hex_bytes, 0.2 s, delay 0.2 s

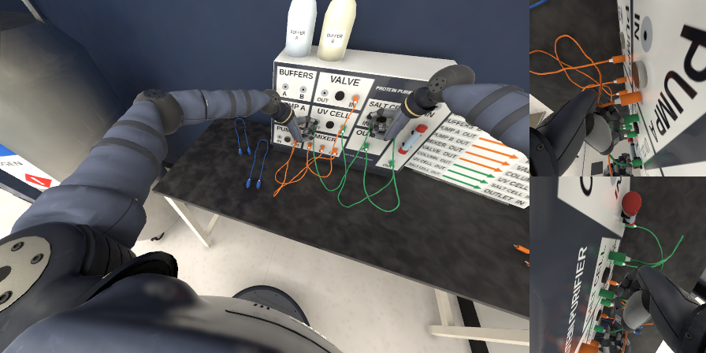R 341 356 507, -58 48 66, 45 86 -23, 0, tips 17 37 106, 19 53 108, 7 45 62, -10 42 56, -22 42 51. L 199 408 553, 99 8 14, 5 -99 16, 0, tips 16 -39 106, 19 -50 108, 7 -44 66, -10 -42 58, -21 -41 53. Base. Head 21 52. Camera 615, 0 78 62, 100 0 0

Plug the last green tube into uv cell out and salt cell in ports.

7FD7FB7FD800800800FFF8027D18137FF8488168007FD81F8017FE811800800800800800800800800800FF47FD84581A7F37B28277F47FE8138018008128098048117FD8007FD800800
